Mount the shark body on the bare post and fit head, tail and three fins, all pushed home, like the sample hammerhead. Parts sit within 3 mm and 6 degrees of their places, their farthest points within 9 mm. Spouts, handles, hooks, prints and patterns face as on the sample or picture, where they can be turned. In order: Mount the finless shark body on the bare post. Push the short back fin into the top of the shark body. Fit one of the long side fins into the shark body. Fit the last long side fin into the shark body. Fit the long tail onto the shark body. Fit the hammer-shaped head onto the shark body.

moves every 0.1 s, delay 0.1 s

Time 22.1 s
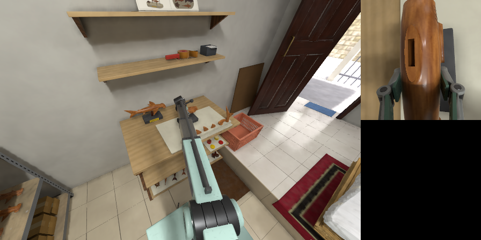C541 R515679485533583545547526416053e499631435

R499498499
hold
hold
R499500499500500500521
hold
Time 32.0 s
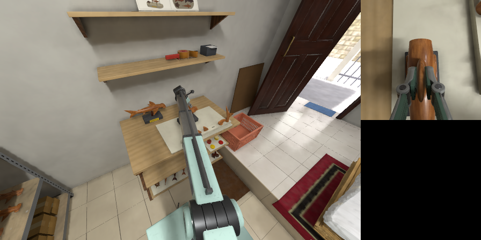C541 R522664489548584527549500413012e499618449

hold
R500497500
hold
hold
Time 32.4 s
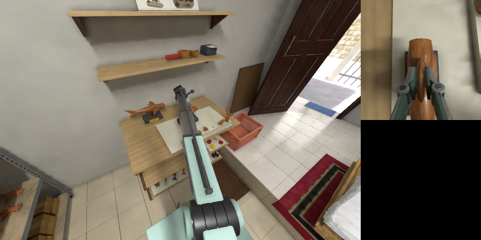C541 R523664488547584526549500413012e499617449

R500498500500500500522
R500499500
hold
hold
R499500499
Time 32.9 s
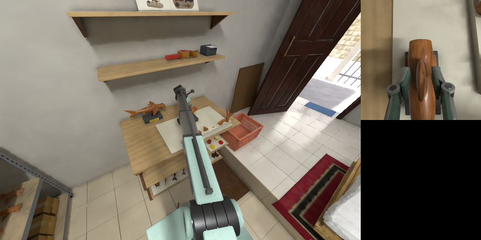C541 R523664489547584526549500413035e499617449

R498498499
R495491497
R490483494
R482473487503500497500
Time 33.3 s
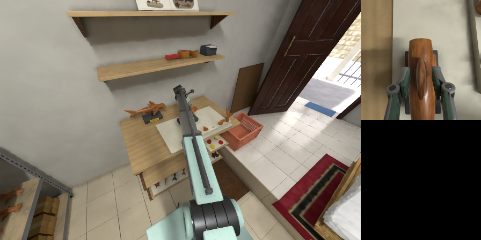C541 R522663488547584526549500413035e498616449

R475468480506500493500
R473482469509500488500
R476501459510500484503
R485520452510500483500
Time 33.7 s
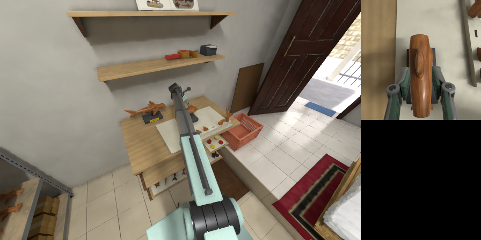C541 R515654482553579531549501413035e490611440

R494531449510500484500
R503536448509500486500
R509538448508500487500
R513538449507500488500
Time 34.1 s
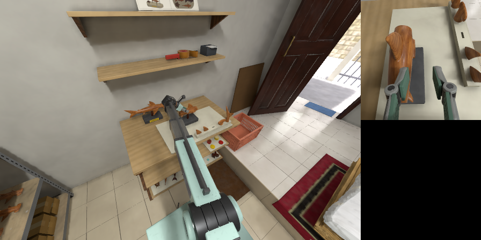C541 R511663465567564539549502413038e480626419

R516537449506500488500
R517537449506500488500
R518537450506500488500
R520537451507501487500
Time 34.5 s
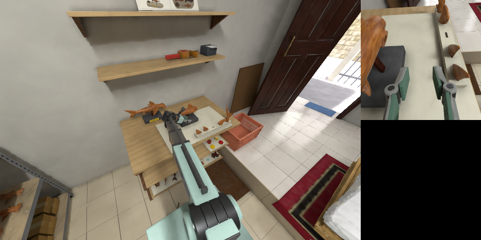C541 R516676447575550544550502413038e481644399

R521537454507501486500
R521534463507501486500
R520530475506501487500
R518521488504501490500
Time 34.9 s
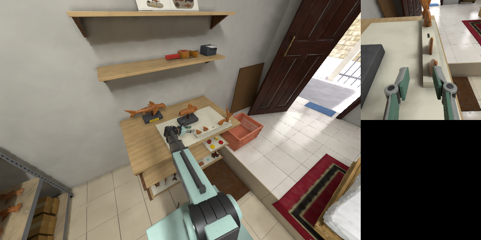C541 R523688432582533547549501413038e484662383

R514513498502500494500
R509506501501500497500
hold
hold
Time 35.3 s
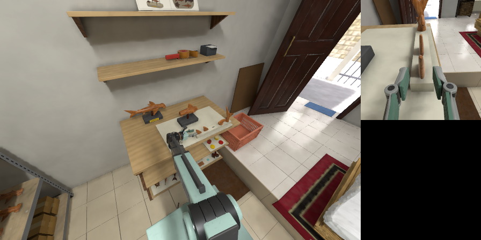C541 R528694429585523548549500413038e487672380

hold
R508504505
R515508509
R519511512
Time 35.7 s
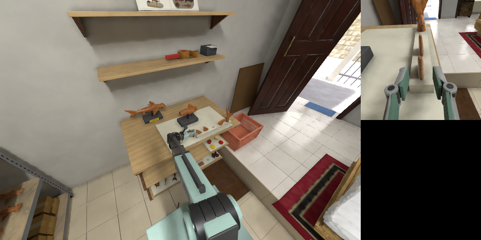C541 R530695430585522548549500413038e488672380

R519511512
R517509510
R515508508
R512505506
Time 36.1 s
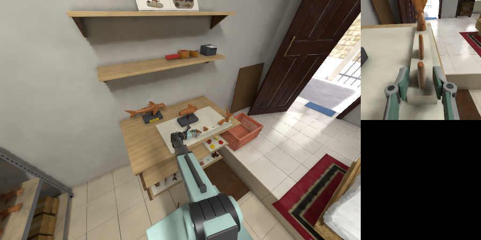C541 R536698434585523548549500413038e493675384

R509503505
R505501503
R502501502
hold
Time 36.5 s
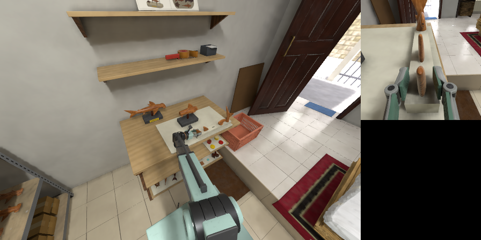C541 R539700435585523548549500413038e496677386

R500500500500500500462
hold
hold
hold
